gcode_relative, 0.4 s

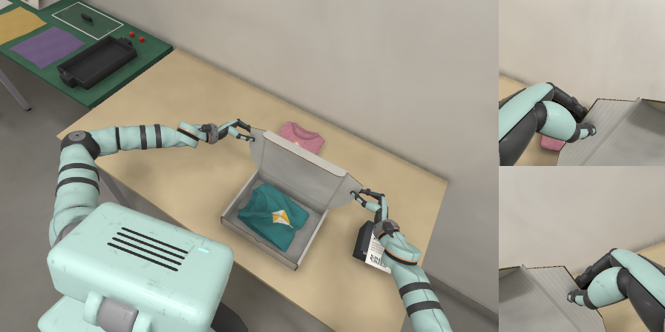R 627 -180 1018, 14 97 -20, 99 -14 -1, 0, tips 13 31 105, 18 43 106, 3 44 106. L 616 172 1019, 19 -96 -21, -98 -20 1, 1, tips 13 -32 105, 18 -45 105, 3 -45 106. Base. Camera 104 -119 1745, 48 27 -84, 56 -82 5

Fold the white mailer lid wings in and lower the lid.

T1 G91 G1 X-2.8 Y0.6 Z0.0 A-0.3 B-0.2 C-5.6 S0.2
T1 M100 (thumb) 4.4 26.6 -16.8
T1 M100 (index) -2.0 -17.8 -10.3
T1 M100 (middle) 0.8 -9.0 -6.1
T2 G91 G1 X-2.6 Y-1.3 Z-0.5 A0.1 B0.1 C5.9 S0.0
T2 M100 (thumb) 4.2 -34.3 -17.7
T2 M100 (index) -1.7 16.6 -10.8
T2 M100 (middle) 0.7 12.3 -6.0
